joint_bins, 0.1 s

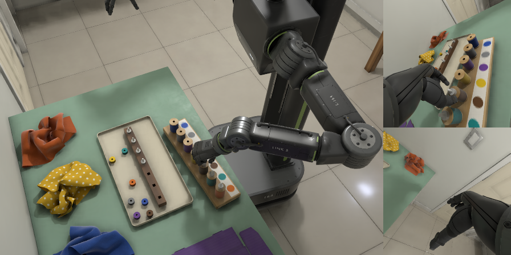R joints -19 127 22 120 90 -47 54, 494 -281 248, 0 0 -100, 100 0 0, 81, tips 13 -10 103, 18 89 104, 3 90 105, -11 90 102, -24 88 86. L joints 113 103 -121 134 75 -51 10, 378 326 94, -1 0 -100, -90 43 0, 17, tips 13 -19 105, 12 -61 105, 6 -38 54, -8 -34 49, -18 -34 44. Torso joints 611. Base. Camera 594 910 1065, -18 -58 -79, -96 29 0

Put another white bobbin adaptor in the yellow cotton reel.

128 128 128 128 128 128 128 255 128 128 128 128 128 128 128 128 128 128 128 128 128 128 128 130 120 133 128 127 123 143 70 128 128 128 128 129 128 128 128 128 128 128 128 129 128 130 128 128 128 128
